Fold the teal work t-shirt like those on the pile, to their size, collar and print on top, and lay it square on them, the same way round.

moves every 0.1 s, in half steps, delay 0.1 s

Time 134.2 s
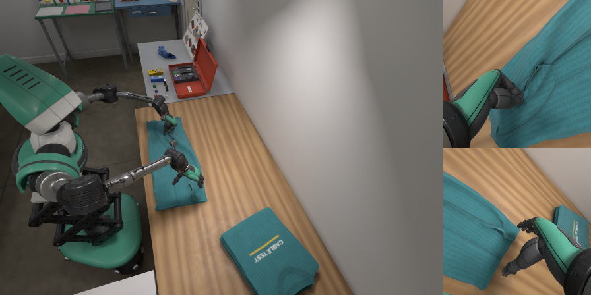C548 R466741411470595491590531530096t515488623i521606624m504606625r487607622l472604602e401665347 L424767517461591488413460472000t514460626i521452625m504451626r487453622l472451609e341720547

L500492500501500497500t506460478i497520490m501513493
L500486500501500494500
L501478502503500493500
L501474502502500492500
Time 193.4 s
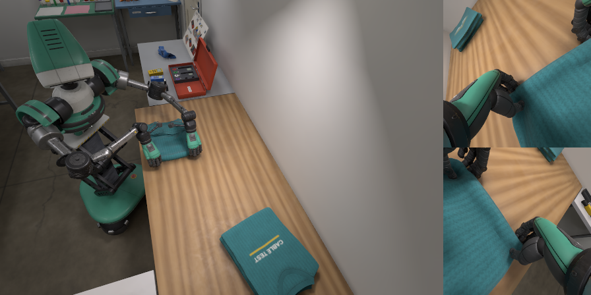C548 R415772467489598513563517425023t515530624i521567625m504569625r487566622l472568610e353714411 L462771483495599516470483594023t515470623i521433625m504432625r487433622l472432609e407724564

Rt500509498i500494499m500497499r500498500l500498500 L499504503t501491498i500505499m500503499
R498502501t501510497i499494498m500497499 L498504504t501485496i500508498m500505499r500502500l500502500
Rt501517495i499491498m500495499r500498500l500498500 Lt502482493i500510497m500506498l500502500
R500502500t501514495 L499504503t502485495i500508498m500505499l500502500
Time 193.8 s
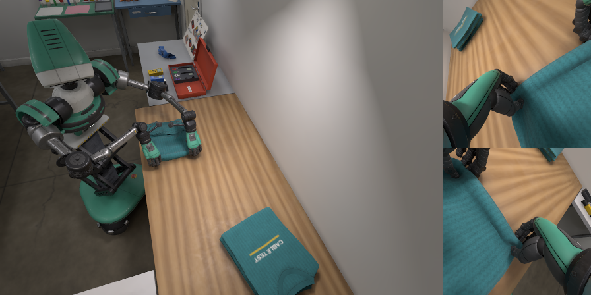C548 R415772467489598513563517425013t516536622i521563624m504566624r487563622l472565610e353714411 L462771484495598516470483594013t515464622i521437624m504435624r487437622l472434609e407724564

R500502500t501510497r500498500 L501504502t501489497i500506499r500502500l500502500
Rt501512496i500492498m500496500r500497500l500498500 L501504502t502486495i499507498m500505499
R498502501t501510497 Li499508498r500502500l500502500
Rt501513495i500490497m500496499l500497500 Lt502483493i499510497m500506498r500502500l500502500
Rt501514494i500489496m500495498r500497500 L500506504t502482492m500506498r500502500
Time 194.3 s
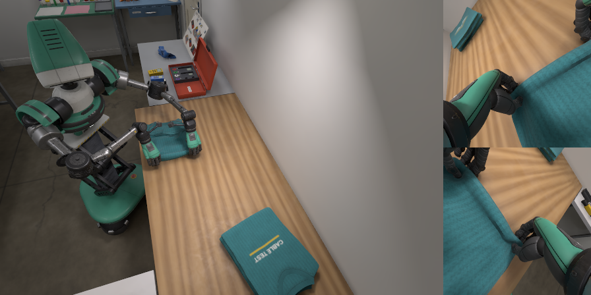C548 R414772467489598513563517425006t516541621i521562625m504562625r487561622l472563610e353714411 L462771484495599516470483594007t516460622i521439624m504437624r487438622l472437609e407724565

R499502503t502517493i500487496m500494498l500498500 Lt503478490i500513496m500508498r500502500
Rt502521490i499485495m500494498 Lt503474487i500515494m501509497r500502499l500501500
Rm500494498 L500506504r500502499l500502500
Rt502524488i499483494m500492497r500498499l500499500 Lt503474487i499517494m501509497r501502500
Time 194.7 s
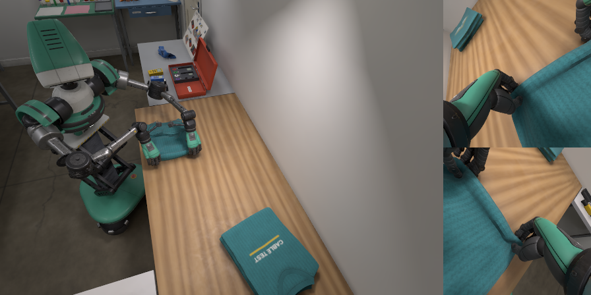C548 R414771468489599513563517425004t517542622i521561625m504561624r487559622l472560610e353714411 L461771484495599516470483594005t516459622i521440624m504438625r487440622l472439609e407725565

R498502501t503526486i499481493 Lt503473486r501502500
R497502502t503527486m501491497r501497499l500498500e503494501 L500506504i499518493m500510496l500501500
Rt503527485i499480492 Lt504472485i499519493r500503500l500502500
R499502503t503528485m501491496 L500506504m500511496
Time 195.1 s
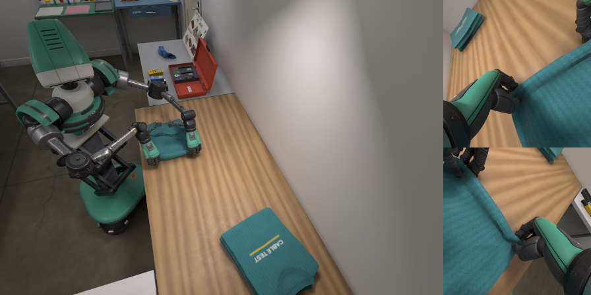C548 R414771468489599513563517424003t516543622i520561625m504561625r487558622l472559610e354714411 L461771485495599516470483594004t516458622i521439625m505438625r488441622l472440609e406725565

Ri500479492r500497500l500499500
Li499520492r500502499
Rm500490496 Lt503472485r500502499l500501500
Rl500499500 Lm500511495
hold
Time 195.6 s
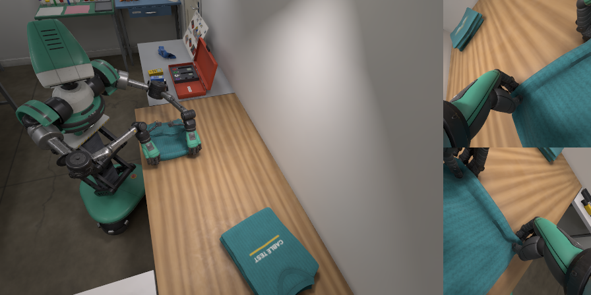C548 R414771468489599513563517425003t516543622i519561625m503560625r487557622l472557610e354713411 L461771485495599516470483594003t517457622i522439625m504439625r487444622l472443609e406725566

Ri501478491 Lr500502500
Rt504529485
hold
Rm501490496
Rt504529484r500497499l500499500
Li498521492
R498500501498500501500 L500502504500500500500
R499492503496500498500 L500496504497500499500
R499484503495500496500 L500488504493500497500t503471484m501512495r500502499l500501500
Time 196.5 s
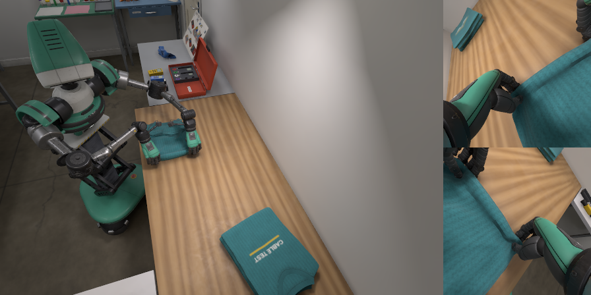C548 R414771468489599513563517424003t516543622i519562626m504560625r487557622l472556610e354713411 L461771485495599516470483594003t517458622i524440625m503440625r487444622l472443609e406725566

R499480503494500494500 L500480504491500497500
R499476503491500494500 L500474504491500497500t502470484
R498472504491500494500 L499472503491500497500
R498472504491500494500 L499472503491500497500
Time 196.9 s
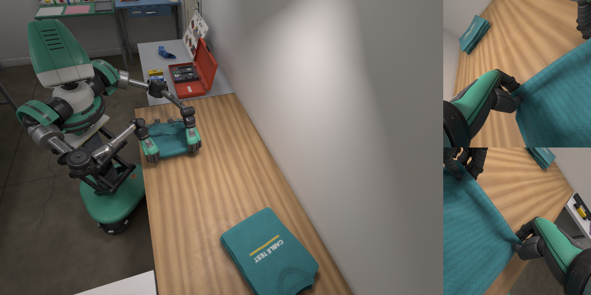C548 R414767469494600507564510424002t516543622i519562626m504560625r487556622l472556610e355711412 L462766486497600509469490595002t518457622i524440626m504440625r487445622l472444609e406725570

R499472503490502492500 L499472503489500498500l500501500
R499472503490502492500 L499472503489500498500i495521491r500502500
R499474503493500493500 L499474503491500497500
R499478503494500494500e505480504 L501478502491500497500
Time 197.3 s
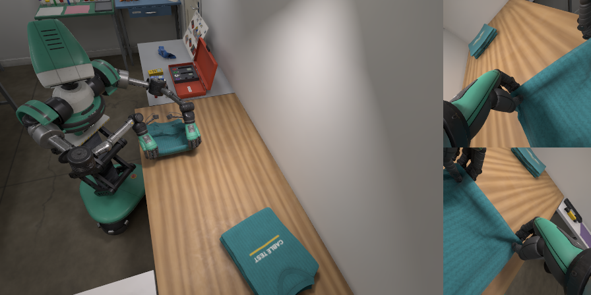C548 R414761469499600501564501423002t516543622i519562626m504560625r487556622l472556610e357709413 L461761486499600502469498595002t516457622i520439626m504440625r487445622l472445609e405725573

R498482501495500496500e508472505 L501482502492500498500
R498488501496500498500 L499488503i503522491
hold
L502496499499500498500
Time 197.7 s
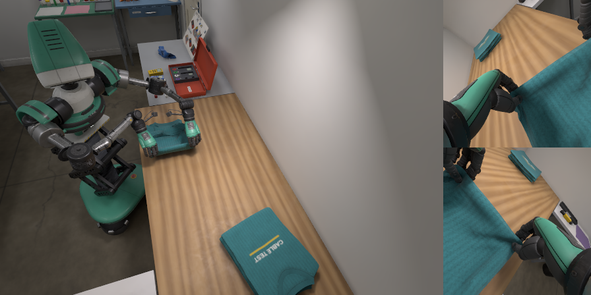C548 R414757469502600498564497423002t516543622i519562626m504560625r487556622l472556610e358705414 L462757486501600497469503595002t516457622i519439626m504440625r487446622l472445609e404725576

hold
hold
hold
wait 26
R498490501496500498500e501486502 L498490501497500499500
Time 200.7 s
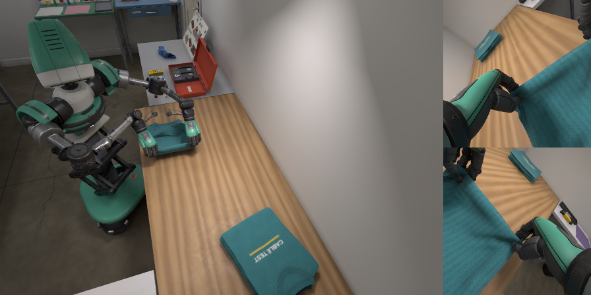C548 R414757469502600498564497423002t516543622i519562626m504560625r487556622l472556610e358704414 L462757486501600497469504595002t517457622i520439626m504440625r487446622l472445609e404725576

R498482501494498494500e504474502 L499482503494498499500
R499476503494498494500e505470504 L499476506492498498500
R498476504494498494500e505472504 L498478504491498497500
R499472503491498494500e505468508 L501472502490498495500
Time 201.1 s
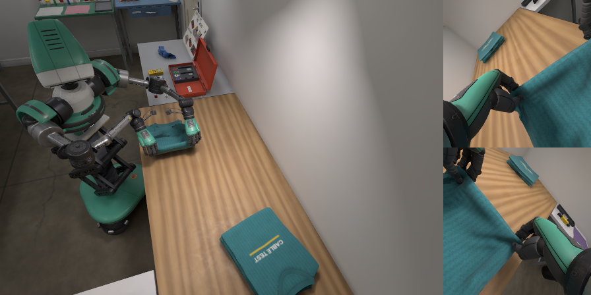C548 R414754469505600495564493424002t516543622i519562626m504560625r487556622l472556610e358700415 L462755486502600493469507595002t517457622i520439626m504440625r487446622l472445609e404724578

R499472503491498494500i501477491e504466507 L500472504491498497500
R499470506493498493500e504458509 L500470504491498497500
R499470506492498491500e503452512 L498470504489498498500
R500466504490498492500m501489496e503448515 L500466504488498496500
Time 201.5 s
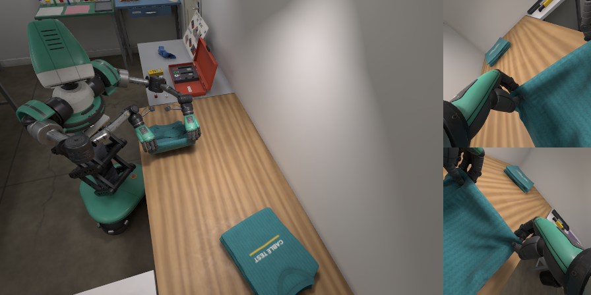C548 R414749470510599489565485426002t518543622i524562626m504560625r487556622l472556610e359693417 L462749487505599486467515593002t517457622i520439626m504440625r487446622l472445609e403724581

R499466503490496492500e500460512 L500466504488496496500
R499464503490496492500m501489495r501497499e500472512 L500466504487496494500
R499464503489496490500l500499500e500474512 L500464504487498494500
R500462504489496490500t501530484e499466513 L499462506488498496500
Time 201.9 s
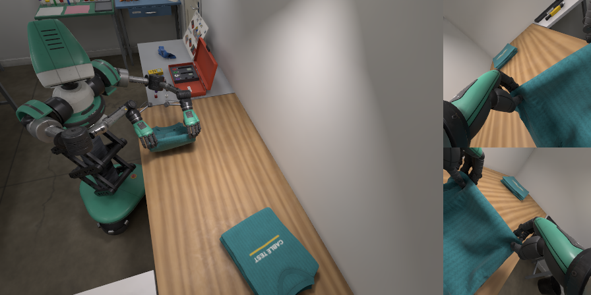C548 R414741470516597482566476429002t519543622i526561626m505560626r487556622l472556610e360684419 L462741487509597477466525591002t517456622i521439626m504440625r487446622l472445609e401723585

R499462503489498490500e495452515 L500462504487496494500
R499460503489498490500e494456513 L500460504487496494500
R499460503489496490500e495470510 L500460504487496494500
R504456502491496489500t500530483i494477490e491462513 L502456506487496494500
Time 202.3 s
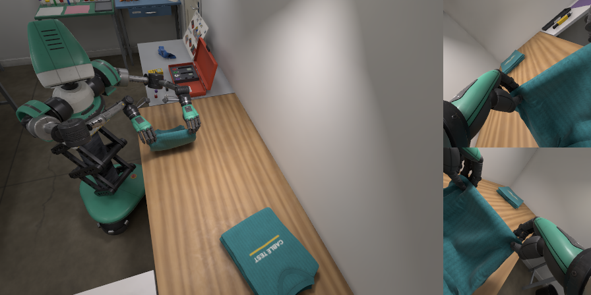C548 R415734471523594476565466432002t520543622i526562626m505560626r488555622l472555610e359675422 L462734488513594469465533588002t517456622i521439626m504440625r487446622l472445609e400723588

R503458501492496491500e487452518 L500458504488496496500
R501458502492496491500e486458511 L500458504488498496500
R502458503491496489500i495476490 L503456505488496493500
R502456503491496489500 L503456505488496493500
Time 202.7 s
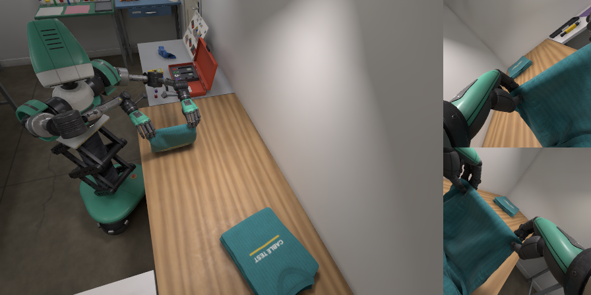C548 R416724471531590469564456437002t519544622i524562626m505560626r488555622l472555610e357667425 L463724489517590460464544582002t517456622i521439626m504440626r487446622l472445609e399722591

R504454502491496489500m500489495 L503454505487496494500
R504454502491496489500e484464512 L502456506487496494500
R504456502491496489500e479452518 L504456507487496494500
R504456502491496489500e480460517 L504454507487496494500
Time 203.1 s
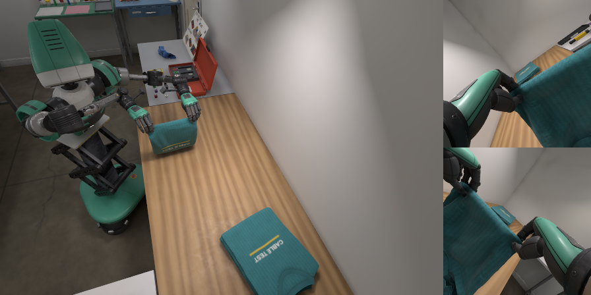C548 R417714471539585465562447442001t517544622i515562626m504559625r488554621l472555610e354661427 L464714490523585452464553577002t517456622i521439626m504440626r487446622l472445609e399721592

R505456504491496489500e485472510 L504456507488496493500m501512495
R505456504491496489500 L505456504488496493500
R507454503491496489500 L505456504487496494500
R508456502491496489500 L506456506487494494500
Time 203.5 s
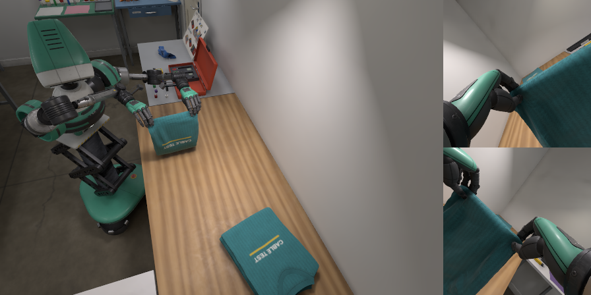C548 R418705472547579460560438449001t517544622i516562626m504559625r488553621l472555610e351654430 L465705491528579446464561571002t517456622i521439626m504440626r487446622l472445609e398720593

R508456502494494490500 L509456506488492493500e500490507
R510456501494492490500 L509456506490492492500
R511456498494492490500 L509456506490492492500i499523490
R514456496494494490500e482482497 L510454505490492492500
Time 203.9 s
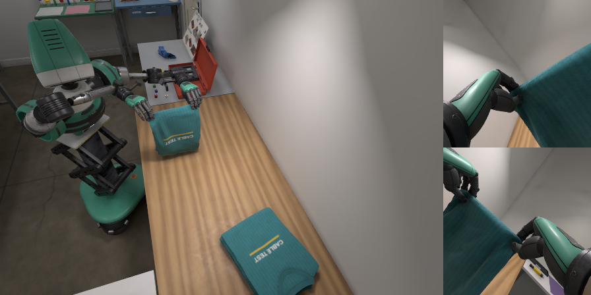C548 R421695472554573458557431455001t517544622i516562626m504559625r488553621l472555610e348651429 L467695492534573441464568563002t517456622i521439626m505440626r487446622l472445609e398718594

R517456496494494490500e483482499 L513458506490492495500
R518458498494494490500e485486498 L514458507490492495500
R518460498494492490500e488490496 L514458507490492492500
R518464495494492490500e495502489 L516462506490492492500
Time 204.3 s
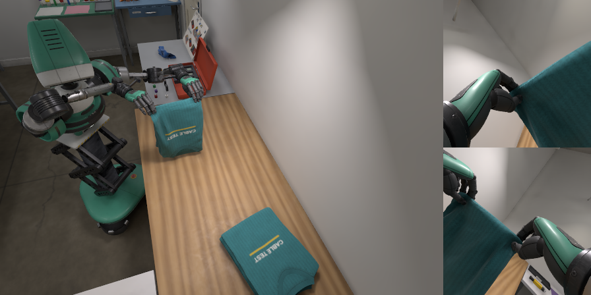C548 R424685472561567457554425461001t518545622i516562626m504559625r488553621l472555610e344648429 L470686493541567438464575556002t516456622i519438626m504440626r487446622l472445609e399717593

R520464494494494490500 L516464506491492494500
R521470496495494492500 L516472506491492494500
R521470496495494492500 L516472506491492494500
R521474496495492492500 L516474506491492494500
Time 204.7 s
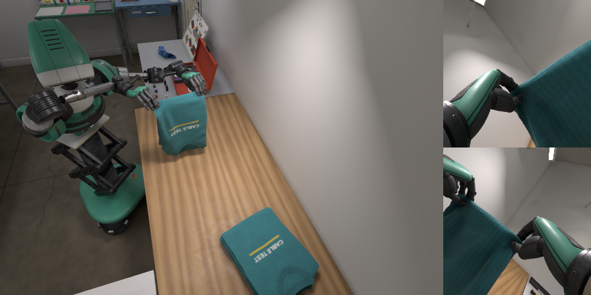C548 R429678471567560457551420468001t518545622i516562626m504559625r488554621l472555610e343647427 L474678494548560436464580549001t516456622i519438626m504440626r487446622l472445609e400717592

R523476495496492491500 L517474508494492494500
R525480494497492492500 L519480507494490494500
R527482494497492492500 L520482506494490494500
R527484494497492492500 L520484506495490496500t504472484
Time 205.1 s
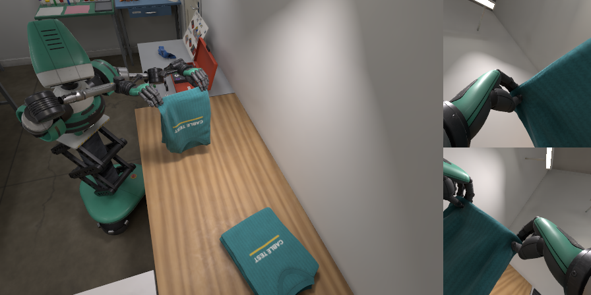C548 R435673470573555459548417473001t518545622i516562626m504559625r488553621l472555610e343648426 L478673496554555436465584542001t516455622i519438626m504440626r487446622l472445609e401717590

R527484494497492495500e498500497 L522482508495490496500
R529486493497492495500e498500497 L522484508495492496500
R527486494498492494500e502504496 L520486506495492496500
R527488494498492494500e504506495 L520490506497492495500
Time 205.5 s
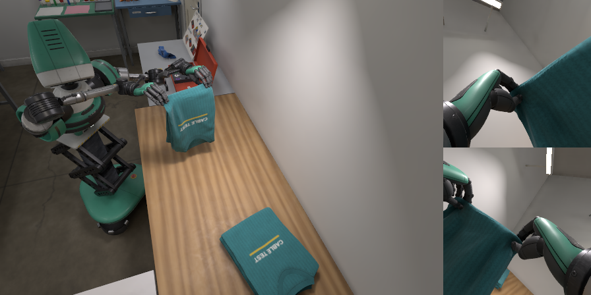C548 R441669469577551462546414478001t518545622i516562626m504559625r488553621l472555610e343648425 L483669497559551438465586537001t516455622i519438626m504440626r487446622l472445609e403717588

R527490494498494494500 L519490504497492495500
R525492494500494496500 L519492504498492497500
R521492496498494497500 L517492504496494498500
R512494497 L508494502
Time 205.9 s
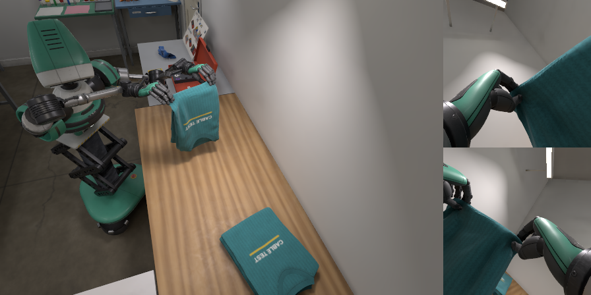C548 R447667468580548465544412481001t518545622i516563626m504559625r488553621l472555610e344650424 L487667498564548440465588533001t516455622i519438626m504440626r487446622l472445609e404717585

L502498503
hold
hold
hold
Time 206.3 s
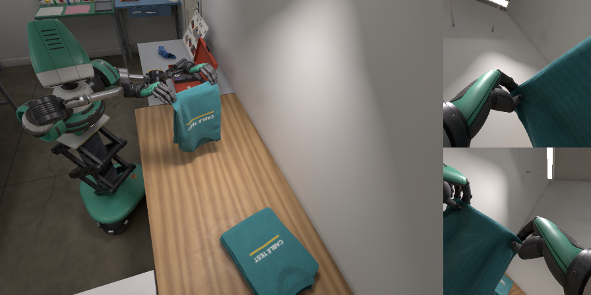C548 R449667467582547466544412483001t518545622i516563626m504559625r488553621l472555610e344650424 L489667499565547440465588531001t516455622i519438626m504440626r487446622l472445609e404717584

hold
hold
hold
hold
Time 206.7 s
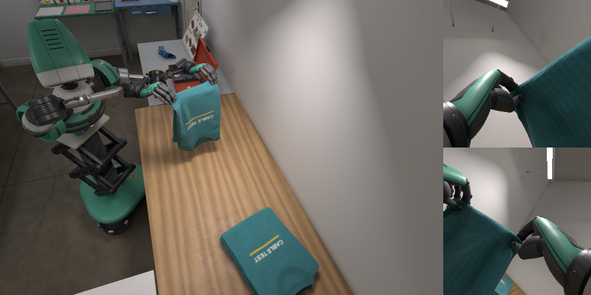C548 R449667467582547466544412483001t518545622i516563626m504559625r488553621l472555610e344650424 L489667499565547441465588532001t516455622i519438626m504440626r487446622l472445609e404717584

hold
hold
hold
hold
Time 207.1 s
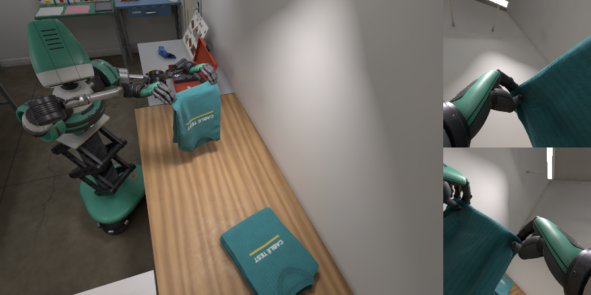C548 R449667467582547466544412483001t518545622i516563626m504559625r488553621l472555610e344650424 L489667499565547441465588532001t516455622i519438626m504440626r487446622l472445609e404717584

hold
hold
hold
hold
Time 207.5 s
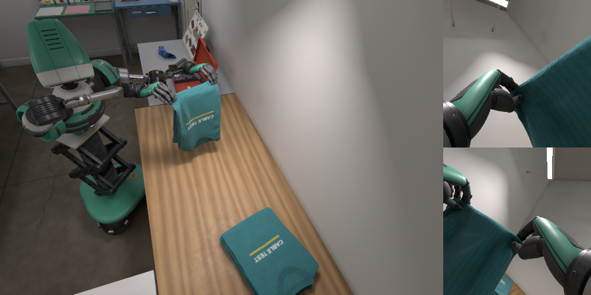C548 R449667467582547466544412483001t518545622i516563626m504559625r488553621l472555610e344650424 L489667499565547441465588532001t516455622i519438626m504440626r487446622l472445609e404717584

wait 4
B502499499
B505497498
B508495498
B510493497
